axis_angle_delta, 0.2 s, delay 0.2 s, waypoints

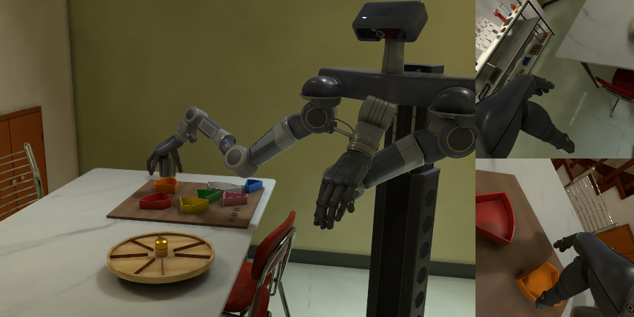R 250 -789 104, -12 -19 -97, 86 -52 0, 96, tips 15 -9 124, 24 103 125, 6 103 125, -10 40 66, -21 39 59. L 493 144 243, 0 0 -100, -100 -1 0, 96, tips 15 12 123, 21 -106 124, 4 -106 125, -12 -107 122, -28 -104 102. Base. Camera 1372 729 627, -68 -69 -25, -71 70 1

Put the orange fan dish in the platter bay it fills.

right position: -2.5 -3.4 -1.8; rotation: -0.86 0.40 0.30 1.2; thumb: 0.0 0.0 0.0; index: 0.0 0.0 0.0; middle: 0.0 0.0 0.0; ring: 0.0 0.0 0.0; little: 0.0 0.0 0.0
left position: 0.0 0.1 0.0; rotation: -0.02 0.00 -1.00 0.5
base: 0.0 0.0 0.0
